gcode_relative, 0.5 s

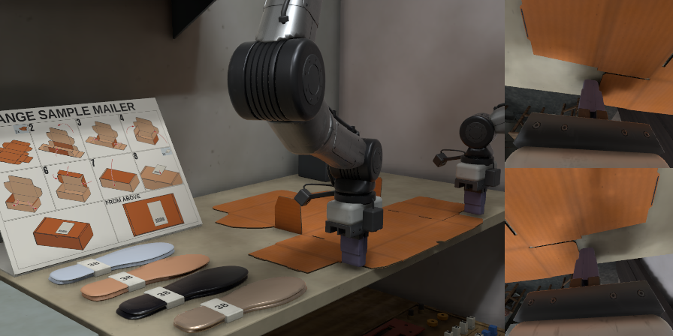R 181 -289 820, 0 0 -100, 24 -97 0, 0. L 68 151 820, 0 0 -100, 25 -97 0, 0. Base. Camera -760 857 1193, 84 -51 -20, -52 -85 -1

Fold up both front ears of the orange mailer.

T1 G91 G1 X-1.9 Y11.1 Z-1.5 A0.0 B0.0 C0.0 S0.2
T2 G91 G1 X2.9 Y-9.6 Z-2.1 A0.0 B0.0 C0.0 S0.2
